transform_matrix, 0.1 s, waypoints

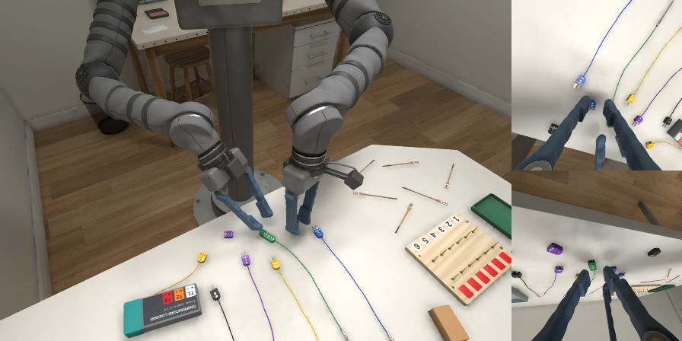R 661 1 825, 45 49 -75, -73 68 0, 26. L 687 83 828, 18 -6 -98, 64 -75 16, 26. Camera 1042 -61 1381, -69 10 -72, 14 99 -1
right matrix: -0.505 -0.734 0.454 0.661 -0.548 0.679 0.488 0.001 -0.667 -0.002 -0.745 0.825; gripper: 0.026
left matrix: 0.744 0.644 0.180 0.687 0.661 -0.748 -0.055 0.083 0.099 0.160 -0.982 0.828; gripper: 0.026

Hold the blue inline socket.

right matrix: -0.447 -0.748 0.491 0.624 -0.503 0.664 0.554 0.010 -0.740 0.001 -0.672 0.827
left matrix: 0.761 0.635 0.133 0.686 0.637 -0.770 0.030 0.082 0.122 0.062 -0.991 0.823
